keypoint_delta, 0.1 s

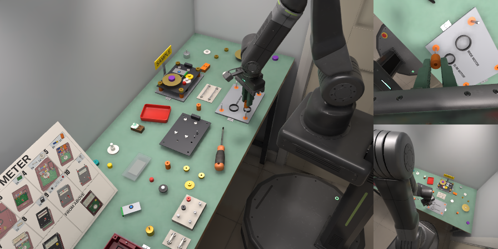R 179 846 895, 0 100 0, -48 0 88, 17. Base. Camera 947, -4 73 68, 100 5 0

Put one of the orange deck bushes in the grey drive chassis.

R500505501497500505503500495 B500500500
